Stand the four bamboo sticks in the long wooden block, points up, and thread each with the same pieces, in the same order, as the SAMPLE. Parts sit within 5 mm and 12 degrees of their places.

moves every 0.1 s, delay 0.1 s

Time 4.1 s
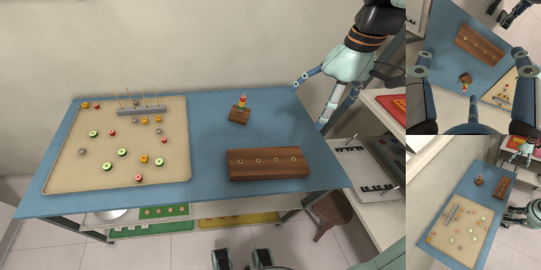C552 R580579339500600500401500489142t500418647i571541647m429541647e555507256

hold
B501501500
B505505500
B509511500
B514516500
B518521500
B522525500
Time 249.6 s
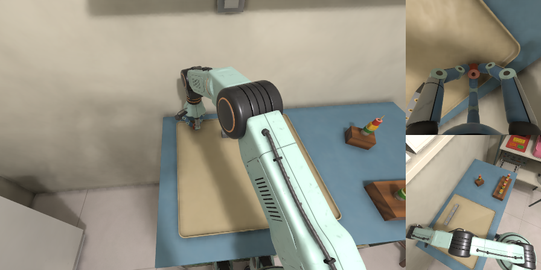C552 R495657390500600500475500597020t500483646i516509646m485509646e525563316

R508480496
R515480492500498500500
R523481489500496500500
R534485484500495500500
R543488480499494500500
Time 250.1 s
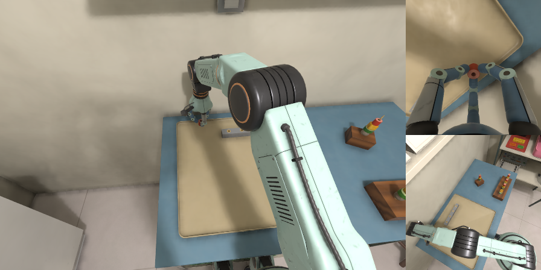C552 R503647386500600500471500596020t500483646i516509646m485509646e529552312

R547489477499494500500
R547489477500494499500
R547489477500493499500i496498498m505497498
R547490477499493500500i495497498
R548490478499494500500
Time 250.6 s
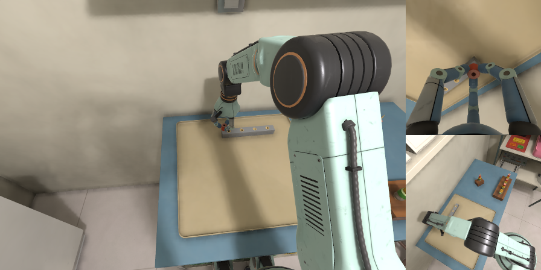C552 R529641374500600501459499591019t500483646i516509646m485509646e542535302

R548490478499494499500t500504499
R547490477499493499500
R547490478500493499500
R547490478500494499500
R547490477499494500500
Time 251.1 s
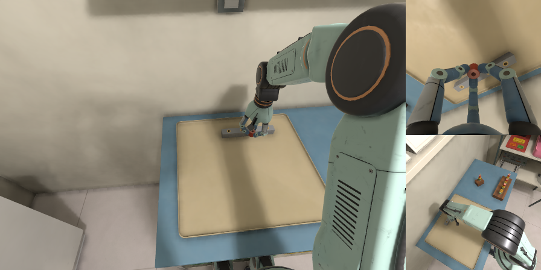C552 R555636362500600501448499586019t500483646i516509646m485509647e553524291

R547489477499493500500
R547489478499493499500t500503498i497498498m504497498
R547490478499494499500i496498498
R548491478500494499500i496497498m505497498
R548490478500493499500
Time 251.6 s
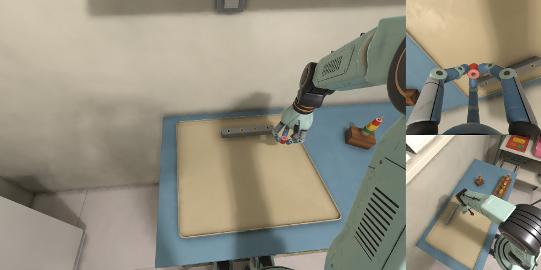C552 R583630348500600501437499578019t500483646i516509646m485509647e562517280

R546490478499494499500
R547490478499494499500
R548490477499493500500
R547490478500493500500
R547490478500494499500
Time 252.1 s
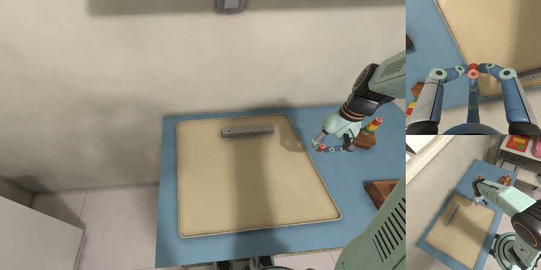C552 R606625336499600500428499570019t500483646i516509646m485508646e567515275

R547490478500494499500
R548490478499494499500
R547490478499494499500
R547490478500493499500
R548490478500493499500
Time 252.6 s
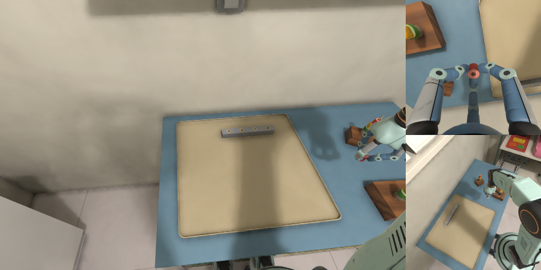C552 R632619324499600500421499561019t500483646i516509646m485508646e575515272

R547491478499494499500
R548491478499494500500
R547490478500493500500
R543491479500494499500
R537492482500495499500
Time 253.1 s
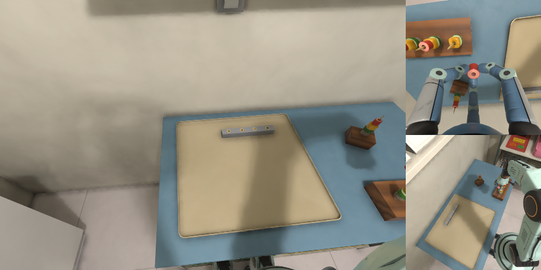C552 R658614312499600500413499550019t500483646i516509646m485508646e587518271

R527495487500496499500
R517497492t500503499i496499498m503497498
R508498497
hold
R500500500i497498499m503498498
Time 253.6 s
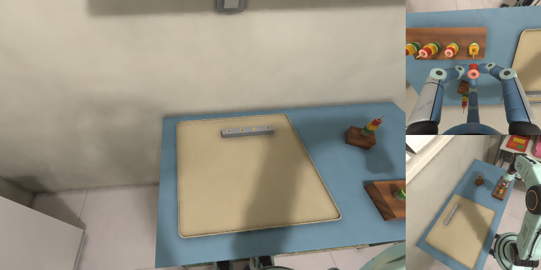C552 R668611307500600500411500546020t500483646i516509646m485508646e594521270

Ri498498499
hold
hold
hold
R500504498
R500509495
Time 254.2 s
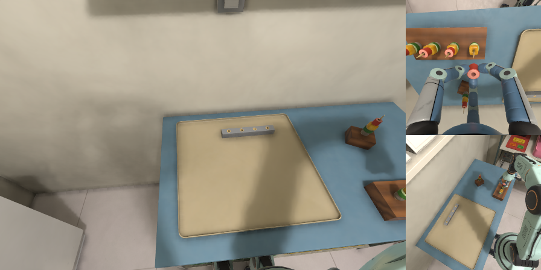C552 R668611306500600500411500546020t500483646i516509646m485508646e594521270

R500513493
R500514493
R500513495
R500511498
R500513500
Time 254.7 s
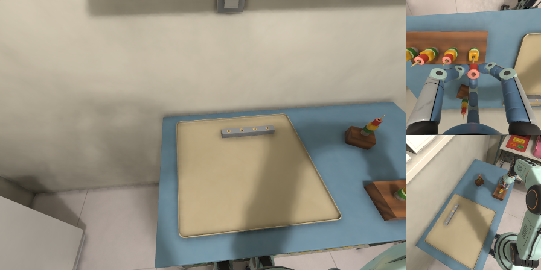C552 R668618303500600500411500546020t500483646i516509646m485508646e596522270

R499516500
R498520499
R499522499500499500500t500502499m503499499
R499519499t500501500i499499500m501500500
R499513500t500499500i501501500m499500500
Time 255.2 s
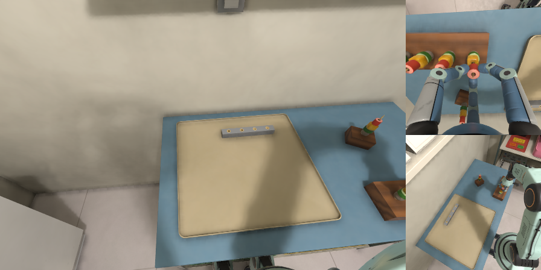C552 R668627303500600500411500546020t500483646i516509646m485508646e598524272

R500506500t500497500i503502500m497501500
Rt500495500i504503500m495502500
Ri504502500m496502500
Rt500496500i502501500m497502500
R500499500m498502500
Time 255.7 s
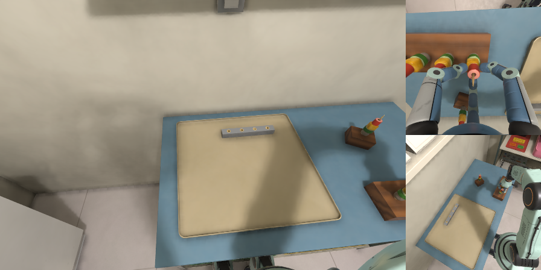C552 R668631303500600500411500546030t500478646i520512646m480511646e599525273

R500494500t500498500i501501500
R500486500
R500475499
R500466497t500494500i506503500m494503500
R501464489t500482500i516509500m484509500
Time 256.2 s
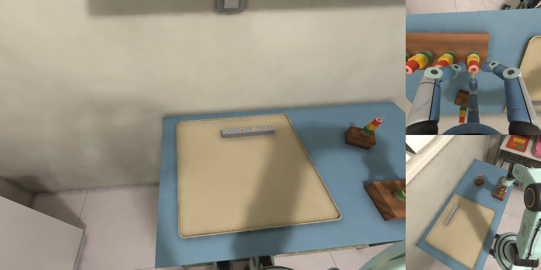C552 R668625303500600500411500546033t500475646i521512646m479512646e597523271

R501465481t500471500i525515500m475515500
R502471475t500471500i526515500m474515500
R502480473
R501488477
R501493484
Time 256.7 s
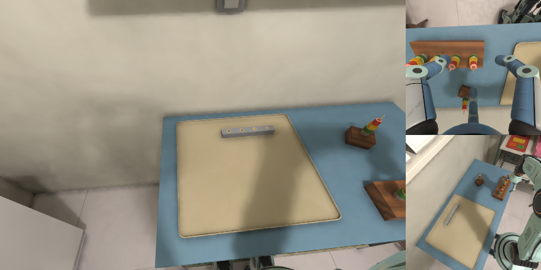C552 R669608291500600501411500546099t500442647i550529647m450529647e591516263

R500497492
hold
hold
hold
hold
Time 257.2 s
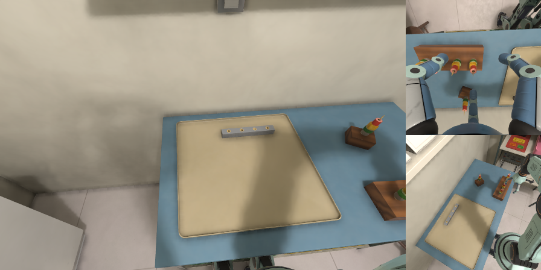C552 R668606288500600500411500546103t500441647i552530646m448530647e590516263

hold
hold
hold
hold
hold
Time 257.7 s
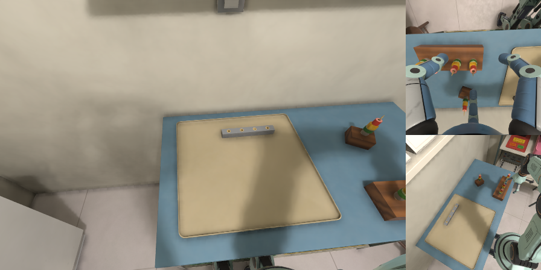C552 R668606288500600500411500546103t500441647i552530646m448530647e590516263

done
